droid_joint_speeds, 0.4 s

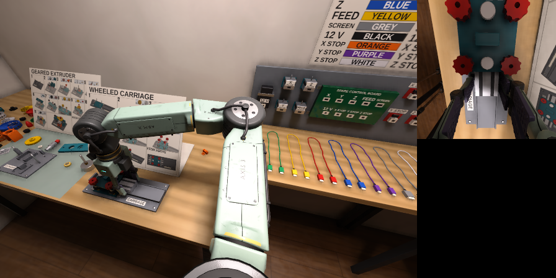R joints 2 105 -87 112 -75 87 21, 483 371 40, 0 0 -100, 100 -1 0, 47. Torso joints 605. Base. Camera 238 21 523, 73 18 -65, 24 -97 0

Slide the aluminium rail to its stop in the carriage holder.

[0.15, 0.00, 0.03, 0.15, 0.01, -0.01, 0.00, 0.61, 0.000, 0.000, 0.000, 0.000]
